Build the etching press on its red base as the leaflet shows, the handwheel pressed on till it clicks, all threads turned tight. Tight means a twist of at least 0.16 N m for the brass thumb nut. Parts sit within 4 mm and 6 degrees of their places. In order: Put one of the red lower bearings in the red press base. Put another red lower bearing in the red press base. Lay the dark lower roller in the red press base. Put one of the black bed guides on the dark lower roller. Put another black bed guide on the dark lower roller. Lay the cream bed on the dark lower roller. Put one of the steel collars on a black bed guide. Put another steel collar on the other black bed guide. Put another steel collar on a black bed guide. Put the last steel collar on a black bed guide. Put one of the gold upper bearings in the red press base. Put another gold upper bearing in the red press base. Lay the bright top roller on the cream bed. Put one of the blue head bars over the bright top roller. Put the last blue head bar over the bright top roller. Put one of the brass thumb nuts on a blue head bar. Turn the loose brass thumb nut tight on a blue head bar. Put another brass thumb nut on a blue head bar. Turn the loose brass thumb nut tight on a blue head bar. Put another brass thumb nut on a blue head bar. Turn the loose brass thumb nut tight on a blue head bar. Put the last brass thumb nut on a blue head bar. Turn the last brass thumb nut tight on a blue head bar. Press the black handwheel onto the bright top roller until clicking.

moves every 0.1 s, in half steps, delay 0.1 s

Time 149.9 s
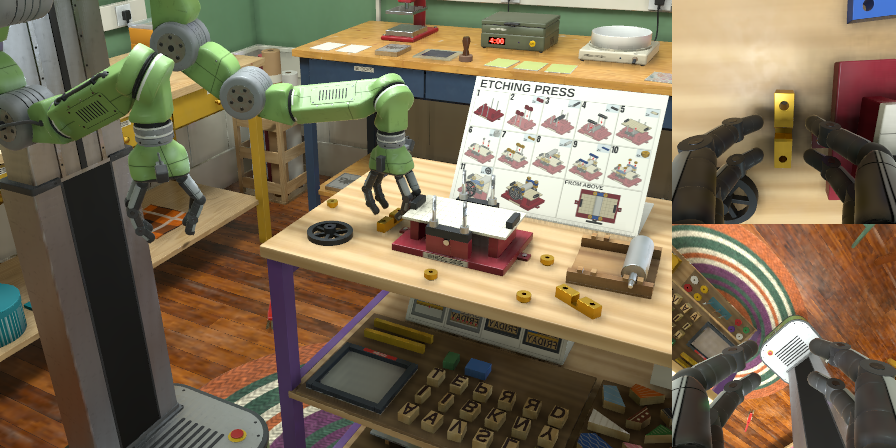C526 R425631522500600500405500469048t518468646i518532647m482532646r482468647e363593557 L523671616500600500581500441038t519527647i518473647m482472646r482528646e450608633

L504528500t500495500i500505500m500504500r500496500
L504524502t500495500i500505500m500504500r500496500
L504518502t500495500i500505500m500504500r500496500
Lt500495500i500505500m500504500r500496500
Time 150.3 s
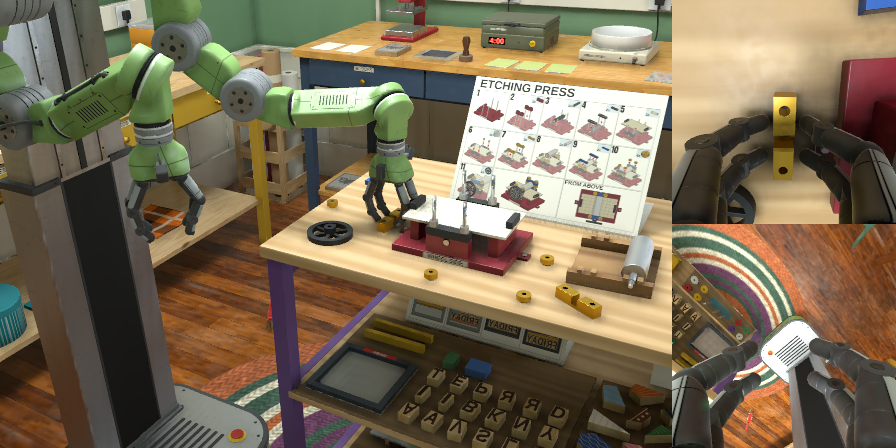C526 R425631522500600500405500469048t518468646i518532647m482532646r482468647e363593557 L523675616500600499581500441026t519521647i518479647m482477646r482523646e450609633

Lt500495500i500505500m500504500r500496500
Lt500495500i500505500m500504500r500496500
Lt500499500i500506500m500504501r500496501
Li500501499m500504500r500496500
